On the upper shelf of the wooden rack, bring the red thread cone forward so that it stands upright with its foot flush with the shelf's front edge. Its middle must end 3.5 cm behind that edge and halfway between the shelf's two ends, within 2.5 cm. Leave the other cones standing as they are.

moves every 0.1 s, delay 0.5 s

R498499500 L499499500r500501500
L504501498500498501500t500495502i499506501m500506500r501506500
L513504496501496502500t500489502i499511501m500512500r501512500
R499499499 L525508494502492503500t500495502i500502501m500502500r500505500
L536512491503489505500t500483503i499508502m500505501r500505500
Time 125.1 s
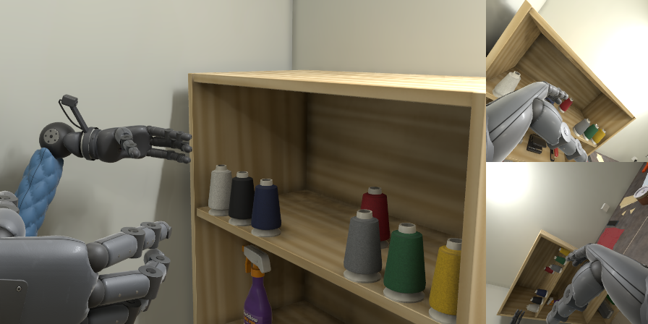C512 R471532351502500600596529498096t517487622i529606624m506607625r482607621e396584289 L463543512571514430429504429096t517513622i529394624m506393625r482393621e380604498

L542514488503486507500t500497500i500504500m500504500
L545515487503484508500t500491501i500507501m500505500
L546515487502484508500t500482501i500508500m500505500e539502486
L547514488502484509500t500504499i501495499m500501500
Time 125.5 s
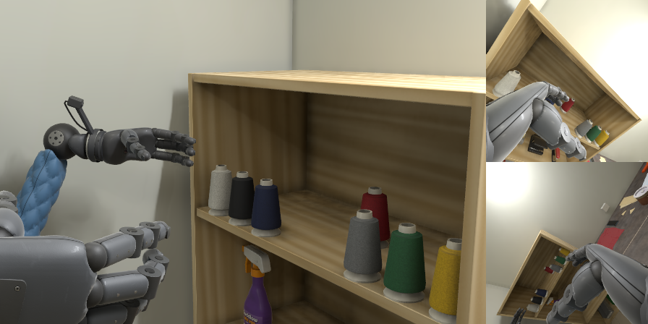C512 R471532351502500600596529498096t517487622i529606624m506607625r482607621e396584289 L467545511573516434433503426087t517505624i528403625m506401625r483402621e381605498

L548514489502484509500t500508499
L549513490502484509500t500499499i500500499m500503499
L549512492502485510500t500505499i500498499m500499500
L549511495503485510500t500504499m500499500e546483484
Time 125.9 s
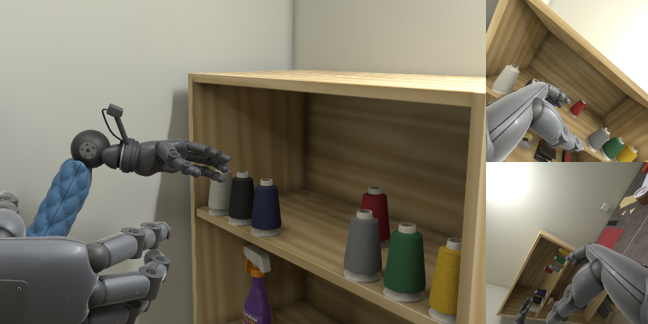C512 R471532351502500600596529498096t517487622i529606624m506607625r482607621e396584289 L487553507583527451449500414073t517496625i528408626m506405625r483405621e391605496

L548510498503486509500t500508499i500499499m500497500e543480486
L545509502502487509500e540478486
L538509505502488508500i500501500e535478488
L531507507502490507500
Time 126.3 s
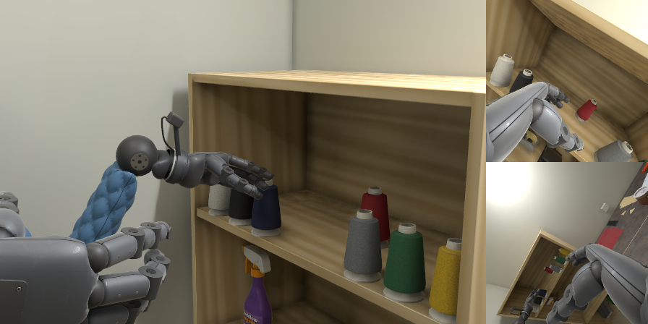C512 R471532351502500600596529498096t517487622i529606624m506607625r482607621e396584289 L510560503587540473471497404070t517494625i528407626m506408624r483405621e410604488

L522505508501493506500
L515503507501495504500
L508502505501497502500
hold
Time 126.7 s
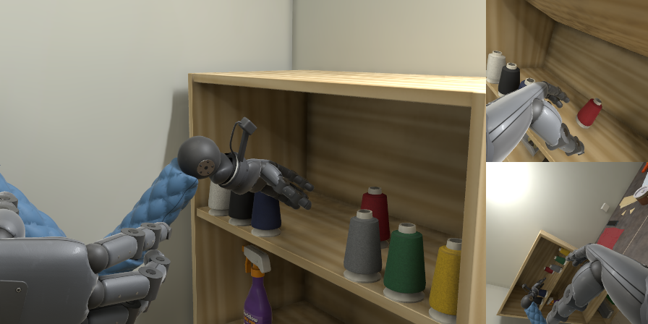C512 R471532351502500600596529498096t517487622i529606624m506607625r482607621e396584289 L531565503584553492492498400080t517501624i528406625m506405625r483405621e430596482

hold
hold
hold
hold
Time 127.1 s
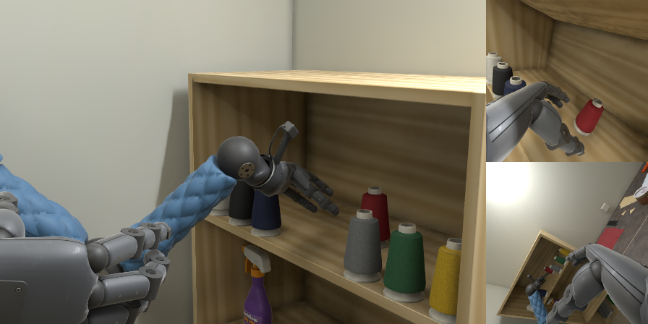C512 R471532351502500600596529498096t517487622i529606624m506607625r482607621e396584289 L541568507580560502502500400080t517502624i528405625m506405625r483405621e439588479

L497498500
L497497500
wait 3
L505501504500497500500
L512503508500495500500
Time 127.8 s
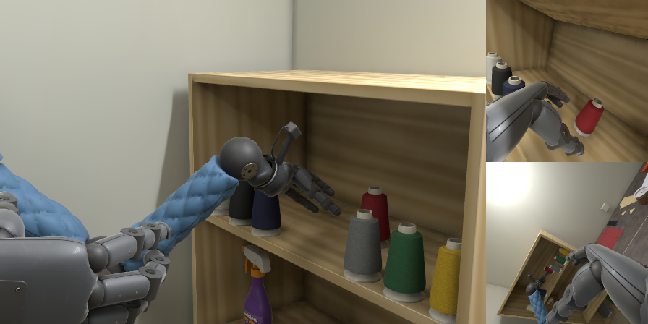C512 R471532351502500600596529498096t517487622i529606624m506607625r482607621e396584289 L541568507580560502503500400080t517502624i528405625m506405625r483405621e440588479

L521504510500494500500
L526505511500494500500t500499500i500502500m500503500r500503500
L528505510500495500500t500500499i500501500m500501500
L528504509500496500500t500495500i500503500m500502500r500505500
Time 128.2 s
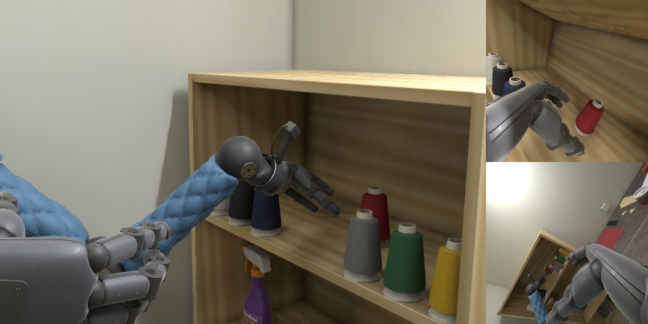C512 R471532351502500600596529499096t517487622i529606624m506607625r482607621e396584289 L541568507580560503503500400080t517502624i528405625m506405625r483405621e440588479

L524502507t500498500i500504500m500504500
L520501505t500495500i500504500m500505500r500505500
L515500503i500504500m500505500r500505500
L510499502t500496500i500504500m500505500
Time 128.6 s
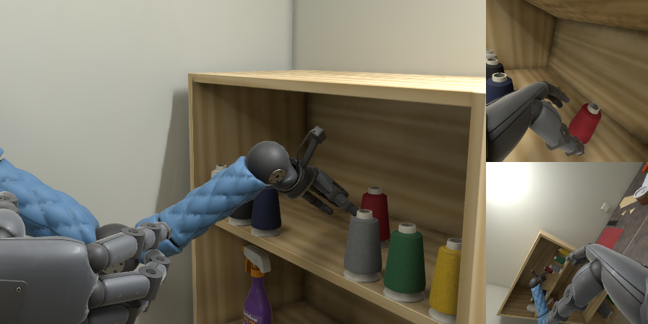C512 R471532351502500600596529498096t517487622i529606624m506607625r482607621e396584289 L551571512579561510512500401079t517501624i528406625m506406625r483406621e446581477

L504499501t500496500i500504500
Lt500496500i500502500m500501500
Lt500499500i500501500m500501500
Lt500498500i500501500m500502500r500504500
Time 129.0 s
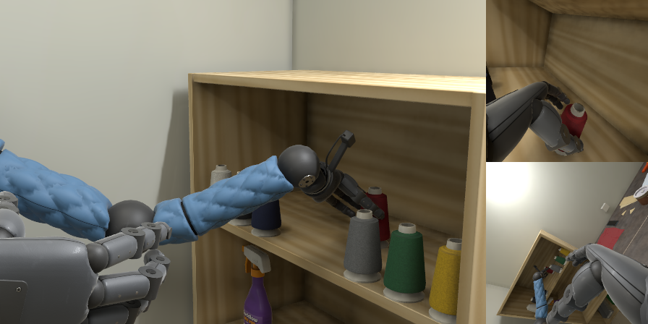C512 R471532351502500600596529498096t517487622i529606624m506607625r482607621e396584289 L562573515579561512515500401070t517497624i527410625m506410625r484412621e453571476

Lt500493500i500505500m500503500r501506500
Lt500496500m500504500r500504500
Lt500496500i500505500m500505500r500505500
Lt500502500i500505500m500505500r500505500
L498498500i500505500m500505500r500505500
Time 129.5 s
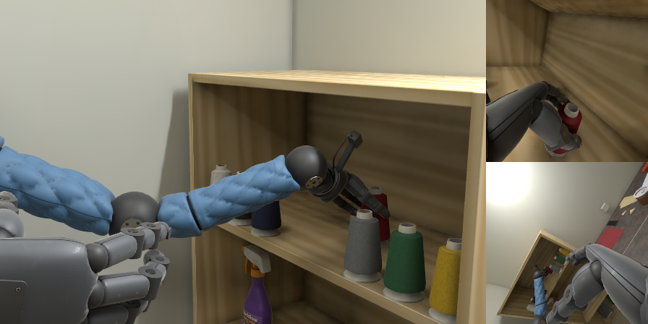C512 R471532351502500600596529498096t517487622i529606624m506607625r482607621e395584289 L564573516579560512515500401062t517492624i527414625m506414625r484414621e455567475

Li500505500m500505500r500505500
Li500505500m500505500r500505500
Li499506500m500505500r500505500
Li499506500m500505500r500499500
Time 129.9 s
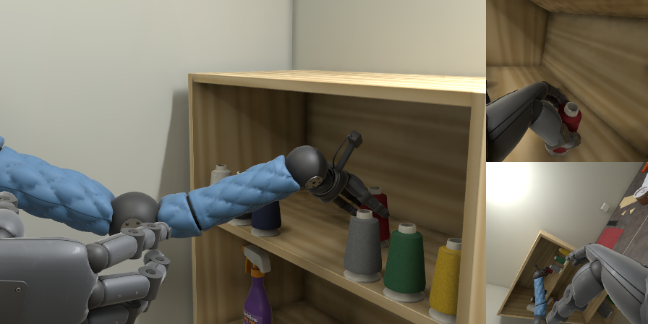C512 R471532351502500600596529498096t517487622i529606624m506607625r482607621e395584289 L564573516579560512515500401053t517488624i527419625m506419625r484420621e455567475

Li499506500m500499500r500499500
Li499506500m500499500
Li499506500
Lt500494500i500503499m500503499r500501500
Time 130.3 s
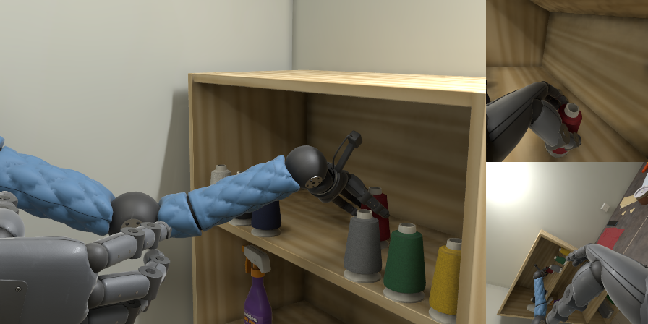C512 R471532351502500600596529499096t517487622i529606624m506607625r482607621e396584289 L564573516579560512515500401049t517490624i526425625m506425625r485426621e455567475

Lt500487499i500505498m500504499r500502500
Lt501481498i499508497m500505499r500503499
hold
L498496500t501482498i499511498m500507499
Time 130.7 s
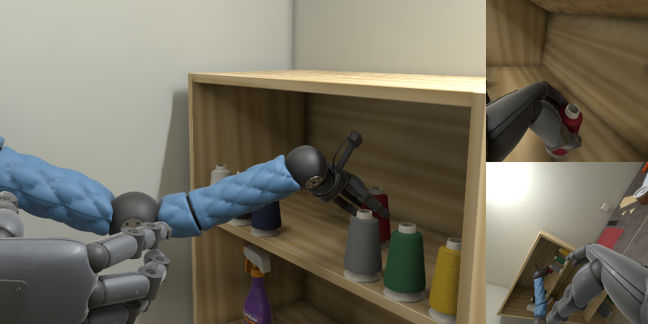C512 R471532351502500600596529499096t517487622i529606624m506607625r482607621e396584289 L564573516579560512515500401046t517492624i525432625m506426625r485426621e455567475

L498493500
L498490500i499511497
L498489500m500507498r500501500
L498491500
hold
